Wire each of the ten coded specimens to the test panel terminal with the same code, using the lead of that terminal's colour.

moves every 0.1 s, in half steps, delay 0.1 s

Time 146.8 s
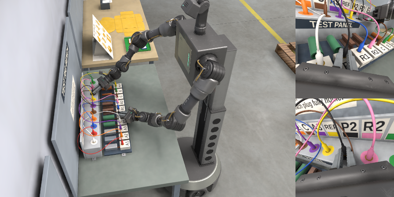C543 R390841641423542452447500584012e479770706 L441855599414528543544500590012e534802528

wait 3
R500496500
hold
hold
R500496500500500500514 L500498500500500500514
hold
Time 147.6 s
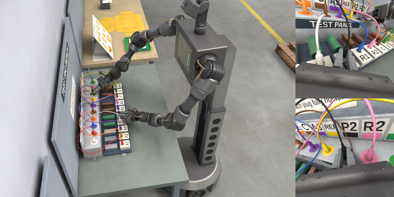C543 R390841641424543452446500584012e479769706 L440855599414528543544500590012e534802528

hold
hold
hold
hold
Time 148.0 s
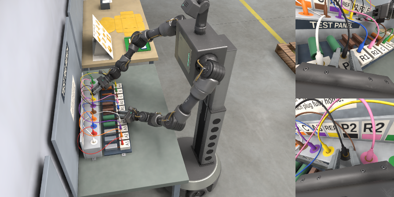C543 R390840641424543452446500584026e478769706 L440855599414528543544500590026e534802528

R513494507 L509494496
R535482518 L528480486
R563466529 L549460477
R589452533 L564436472
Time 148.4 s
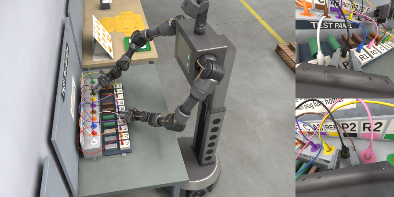C543 R392839642424543452447500585026e480768710 L442854598414528543544500590026e535802525

R608448532 L573422468
R621456528e547468579 L577420461
R624472523e550480565 L578432455
R626484522e555492556 L581444443
